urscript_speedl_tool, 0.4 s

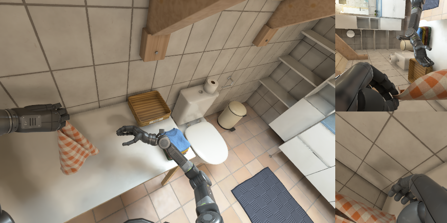R -55 774 417, -85 -1 -52, -52 0 85, 60, tips 15 9 124, 21 84 126, 4 84 125, -13 84 122, -28 87 109. L -250 512 319, -6 71 71, -100 2 -10, 0, tips 15 -42 123, 21 -56 125, 4 -54 125, -13 -51 122, -27 -52 109. Base. Camera 994, 18 76 62, 97 -23 0

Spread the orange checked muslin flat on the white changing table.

speedl(in_tool([0.000, 0.000, 0.000, 0.01, 0.00, 0.00]), a=5) # right
rq_move(97) # right
set_thumb([0.000, 0.000, 0.000]) # right
set_index([0.000, 0.000, 0.000]) # right
set_middle([0.000, 0.000, 0.000]) # right
set_ring([0.000, 0.000, 0.000]) # right
set_little([0.000, 0.000, 0.000]) # right
speedl(in_tool([0.003, -0.001, -0.001, 0.00, 0.01, 0.04]), a=5) # left
rq_move(254) # left
set_thumb([0.000, 0.000, 0.000]) # left
set_index([0.000, 0.000, 0.000]) # left
set_middle([0.000, 0.000, 0.000]) # left
set_ring([0.000, 0.000, 0.000]) # left
set_little([0.000, 0.000, 0.000]) # left
set_base([0.000, 0.000, 0.000])
